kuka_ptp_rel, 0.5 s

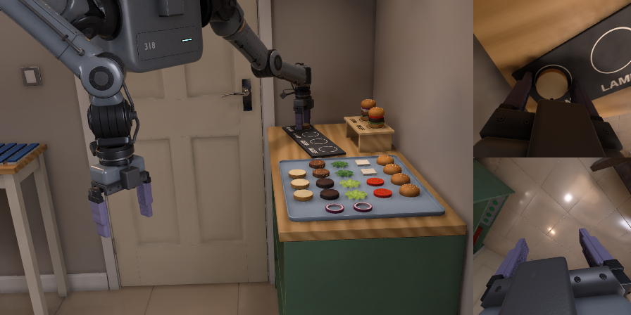R joints -46 123 10 122 -44 0 138, 353 -402 1045, 0 0 -100, 0 -100 0, 94. L joints -1 44 100 34 25 -76 -112, -32 837 886, 0 0 -100, 16 -99 0, 70. Torso joints 583. Base. Camera 1095 -907 1460, -62 71 -33, 76 64 -6

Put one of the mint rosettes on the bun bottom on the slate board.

R: PTP_REL {A1 0.08, A2 -0.02, A3 -0.04, A4 -0.04, A5 -0.03, A6 0.04, A7 -0.05}
L: PTP_REL {A1 0.36, A2 -3.30, A3 -3.48, A4 9.14, A5 3.43, A6 -6.44, A7 -1.81}
L: GRIP(70.3)
